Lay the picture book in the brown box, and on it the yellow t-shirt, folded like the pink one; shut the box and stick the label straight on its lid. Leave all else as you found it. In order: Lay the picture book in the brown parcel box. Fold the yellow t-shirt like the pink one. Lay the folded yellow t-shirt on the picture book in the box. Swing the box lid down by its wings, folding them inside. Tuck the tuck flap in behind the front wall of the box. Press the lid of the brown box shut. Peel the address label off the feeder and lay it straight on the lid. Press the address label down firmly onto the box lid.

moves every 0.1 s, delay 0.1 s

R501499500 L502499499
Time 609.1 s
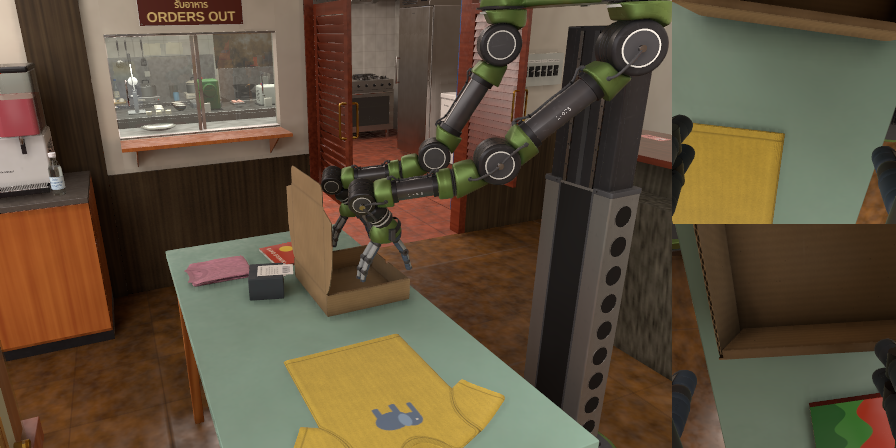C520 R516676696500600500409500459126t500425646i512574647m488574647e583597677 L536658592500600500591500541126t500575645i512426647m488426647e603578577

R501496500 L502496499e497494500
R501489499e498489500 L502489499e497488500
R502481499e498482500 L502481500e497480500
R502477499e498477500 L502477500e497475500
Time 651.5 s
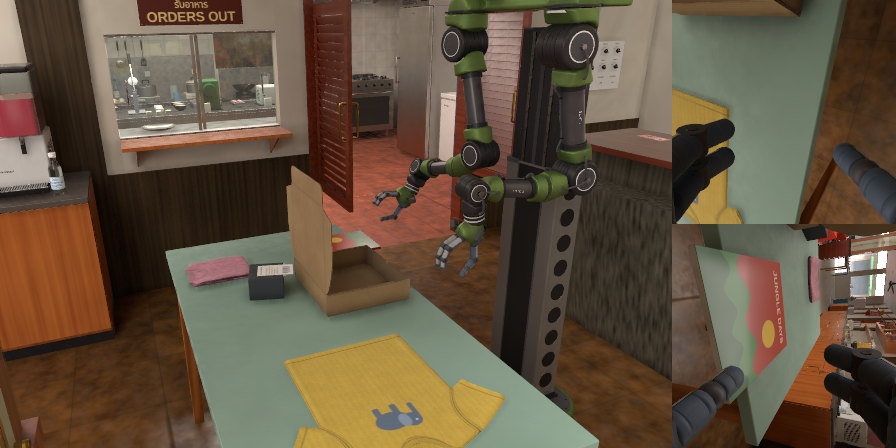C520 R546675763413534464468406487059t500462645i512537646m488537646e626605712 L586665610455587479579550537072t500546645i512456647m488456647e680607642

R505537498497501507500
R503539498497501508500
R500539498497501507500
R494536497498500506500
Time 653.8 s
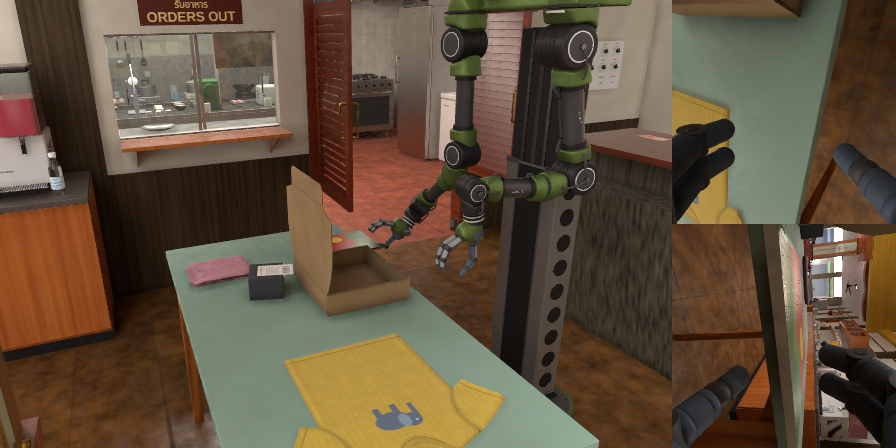C520 R537699759408514463487401494048t500467645i512532646m488532646e616609731 L586665610455587479579550536072t500546645i512456647m488456647e680607642

R481501491498500504500t500505500i500495500m500496500
R483501492499500504500t500505500i500495500m500496500
R486500493499500503500t500505500i500495500m500496500
R492500496t500505500i500495500m500496500
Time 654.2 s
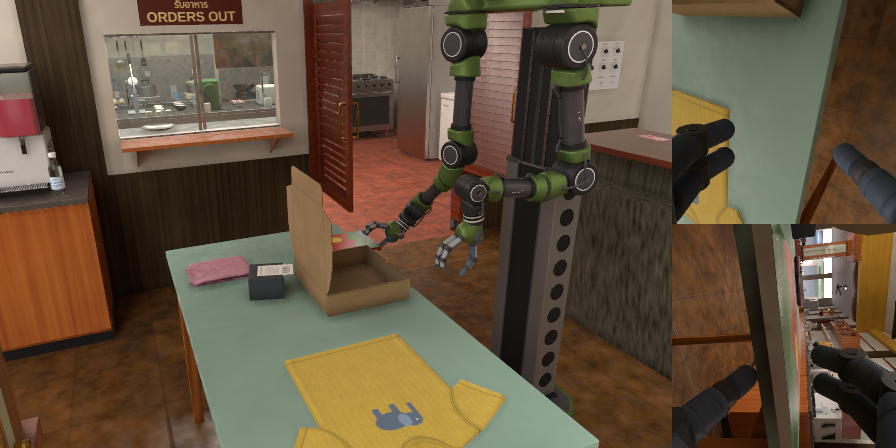C520 R531700755408509462492400496035t500474645i512526646m488527646e614609735 L586665610455587479579550536072t500546645i512456647m488456647e680607642

Rt500505500i500495500m500496500
Rt500505500i500495500m500496500
Rt500505500i500495500m500496500
Rt500505500i500495500m500496500
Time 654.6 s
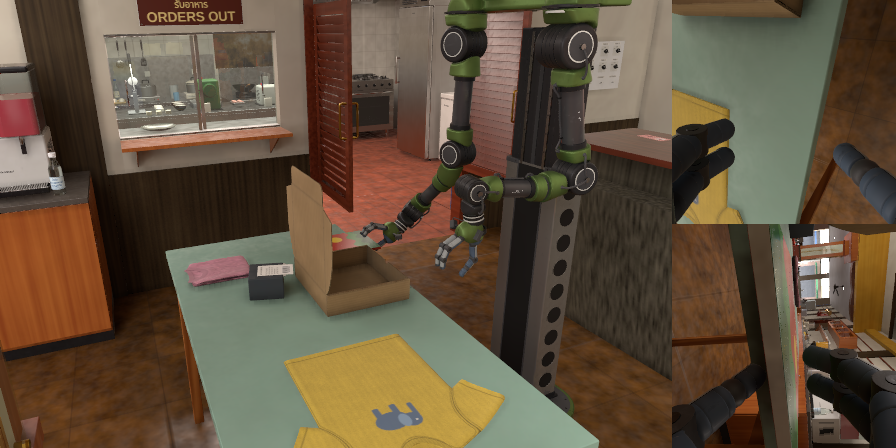C520 R530700755408509462492400497026t500479645i512521646m488523646e614609735 L586665610455587479579550536072t500546645i512456647m488456647e680607642

Rt500505500i500495500m500496500
Rt500505500i500495500m500496500
Rt500505500i500495500m500496500
Rt500505500i500495500m500496500
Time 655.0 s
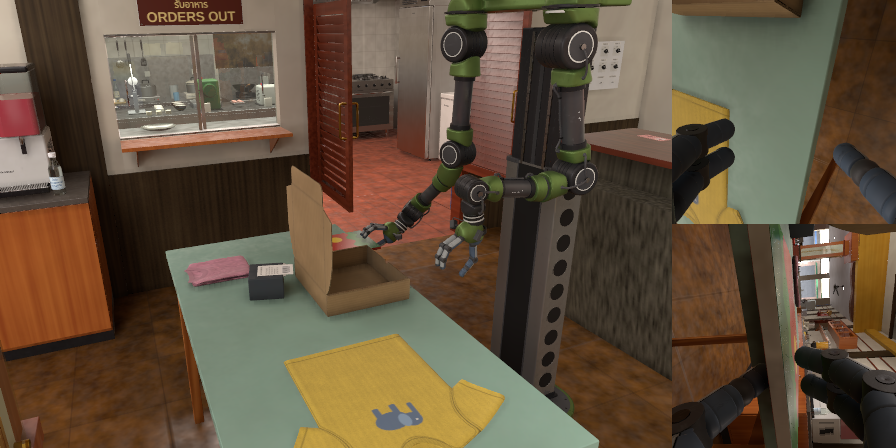C520 R530700755408509462492400497013t500486646i512514647m488518646e614609735 L586665610455587479579550536072t500546645i512456647m488456647e680607642

Rt500505500i500495500m500496500
Rt500499500i500495500m500496500
Rt500499499i500495500m500496500
Ri500500499m500496500
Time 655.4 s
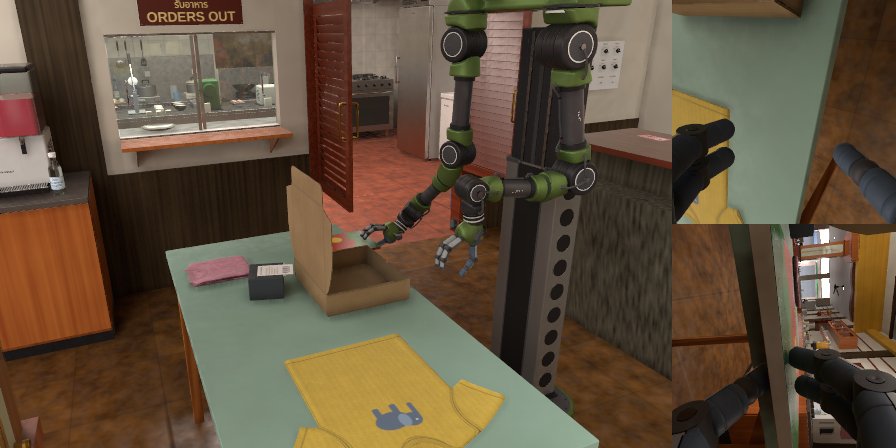C520 R530700755408509462492400497009t500485646i512511647m488513646e614609735 L586665610455587479579550536072t500546645i512456647m488456647e680607642

Rm500496501
Rm500496500
Rm500495500
Rt500505498i500496499m500496498
Rt500515493i500488495m500488494
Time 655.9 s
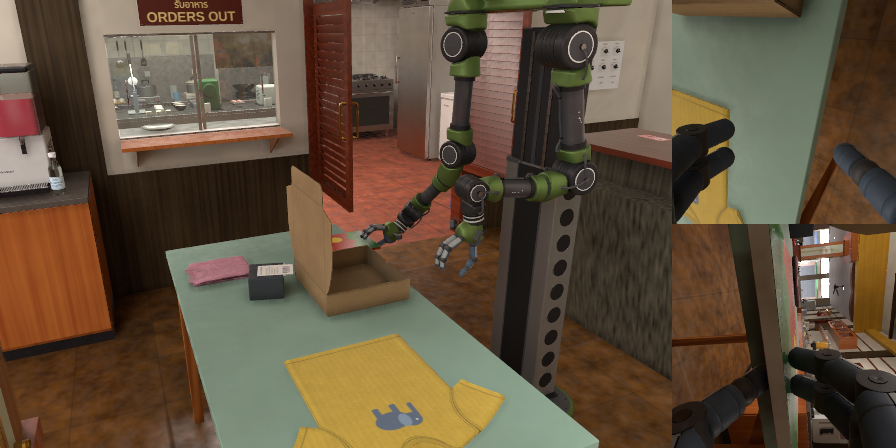C520 R530700755408509462492400497008t500486645i512511646m488510647e614609735 L586665610455587479579550536072t500546645i512456647m488456647e680607642

Rt500524488i500481492m500481490
Rt500525486i500481491m500479489
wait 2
R500495500
R500490500
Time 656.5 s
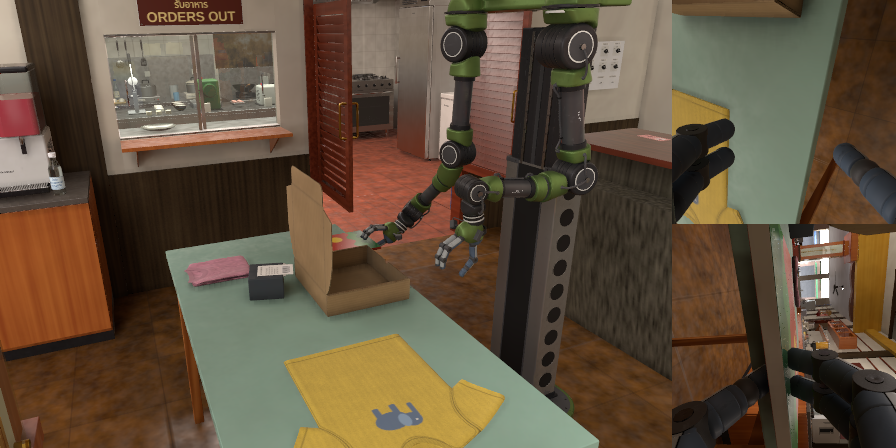C520 R530699755408509462492400497004t500488644i512509645m488509646e614609735 L586665610455587479579550536072t500546645i512456647m488456647e680607642

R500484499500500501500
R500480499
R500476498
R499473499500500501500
